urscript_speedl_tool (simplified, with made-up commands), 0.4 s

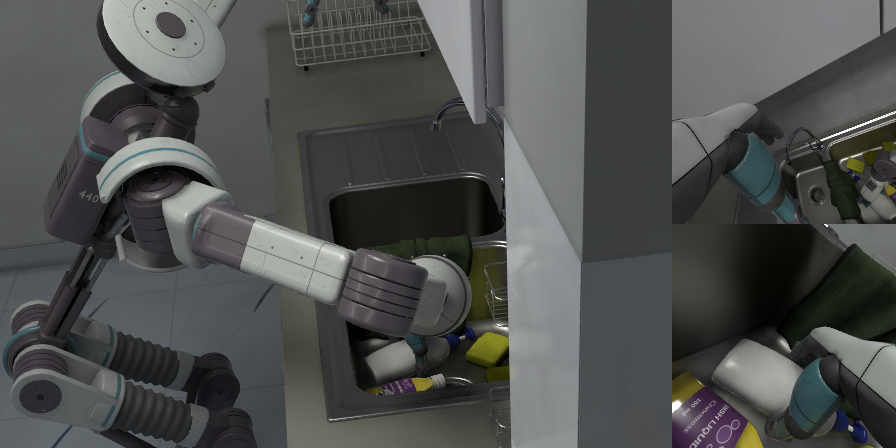R 20 1361 1761, 0 100 0, -42 0 91, 74, tips 22 11 154, 30 107 155, 6 104 154. L -48 640 1888, 0 100 0, -96 0 -27, 119, tips 21 14 152, 30 -130 154, 6 -130 154. Camera 1971, -5 50 86, 99 10 0

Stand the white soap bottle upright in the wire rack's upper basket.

right: speedl(in_tool([0.001, -0.002, -0.010, 0.01, 0.00, 0.02]), a=5)
right: rq_move(134)
right: set_thumb([0.000, 0.034, -0.008])
right: set_index([-0.002, -0.024, -0.005])
right: set_middle([0.000, -0.017, -0.003])
left: speedl(in_tool([0.000, 0.000, 0.000, 0.00, 0.00, 0.00]), a=5)
left: rq_move(0)
left: set_thumb([0.000, 0.000, 0.000])
left: set_index([0.000, 0.000, 0.000])
left: set_middle([0.000, 0.000, 0.000])
